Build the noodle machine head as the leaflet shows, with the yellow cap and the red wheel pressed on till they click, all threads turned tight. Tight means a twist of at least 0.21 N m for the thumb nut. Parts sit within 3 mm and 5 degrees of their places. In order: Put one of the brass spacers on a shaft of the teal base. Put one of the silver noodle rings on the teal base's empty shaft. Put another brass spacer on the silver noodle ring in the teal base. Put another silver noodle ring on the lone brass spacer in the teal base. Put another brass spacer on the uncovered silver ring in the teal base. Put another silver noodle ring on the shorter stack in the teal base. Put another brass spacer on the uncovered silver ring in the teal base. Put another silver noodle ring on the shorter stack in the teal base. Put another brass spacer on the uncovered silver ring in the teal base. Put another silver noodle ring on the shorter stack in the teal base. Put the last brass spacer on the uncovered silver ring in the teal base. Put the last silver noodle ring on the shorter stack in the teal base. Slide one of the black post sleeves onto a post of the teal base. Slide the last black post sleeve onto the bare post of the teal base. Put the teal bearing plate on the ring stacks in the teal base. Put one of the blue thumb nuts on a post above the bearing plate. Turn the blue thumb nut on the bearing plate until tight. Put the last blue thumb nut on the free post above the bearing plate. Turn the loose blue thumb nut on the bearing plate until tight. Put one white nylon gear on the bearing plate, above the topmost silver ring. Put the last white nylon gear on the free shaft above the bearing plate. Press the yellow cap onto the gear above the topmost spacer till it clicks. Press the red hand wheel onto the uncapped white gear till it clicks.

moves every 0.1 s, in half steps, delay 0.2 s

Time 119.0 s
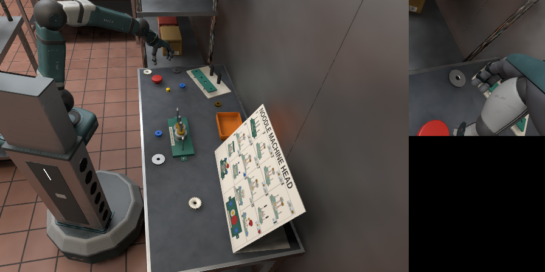C548 R462692554499600499574501567065t515507624i524587625m506587625e382607477

R554548562502498499500
R543550553
R527552535
R514548517
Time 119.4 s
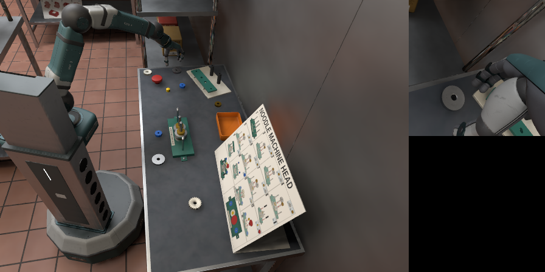C548 R474702568499600499573501568065t515507624i524587625m506587625e396616490

R504528507
hold
hold
hold
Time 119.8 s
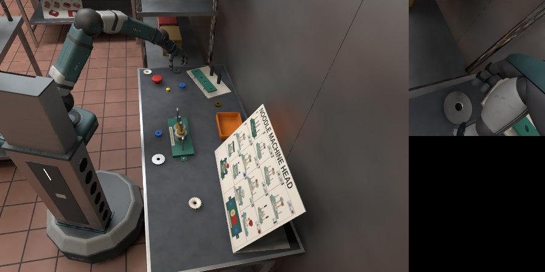C548 R478711573499600500573500568065t515507624i524587625m506587625e402621496

hold
hold
R496514501500498500500
R493526504
R494530502
